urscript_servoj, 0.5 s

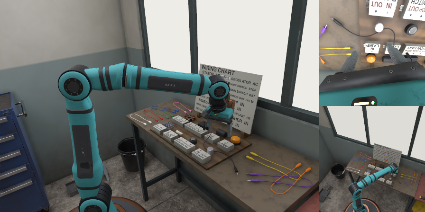R joints 63 0 103 6 71 -49, 364 -536 128, 13 -4 -99, 26 97 0, 80. Base. Camera -547 -692 658, 83 40 -39, 40 -91 -10
servoj([1.0926, 0.0046, 1.7998, 0.1075, 1.2424, -0.8593])
rq_move(70)
set_base([0.000, 0.000, 0.0000])

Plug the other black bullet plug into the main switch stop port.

servoj([1.1056, 0.0814, 1.7069, -0.1098, 1.3953, -1.1879])
